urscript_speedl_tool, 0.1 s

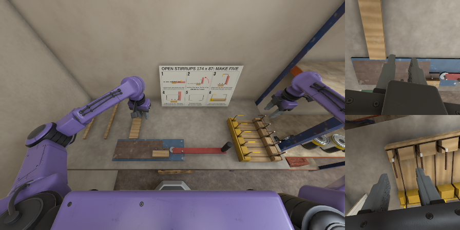R 548 520 383, 0 100 0, 0 0 -100, 46. L -158 523 361, 0 100 0, 98 0 -18, 26. Base. Head 0 55. Camera 681, 0 82 57, 100 0 0

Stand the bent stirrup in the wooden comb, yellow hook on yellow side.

speedl(in_tool([-0.107, 0.178, -0.089, 0.00, 0.00, 0.00]), a=5) # right
rq_move(131) # right
speedl(in_tool([0.000, 0.000, 0.000, 0.00, 0.00, 0.00]), a=5) # left
rq_move(186) # left
set_base([0.000, 0.000, 0.00])
set_head([0.00, 0.00])
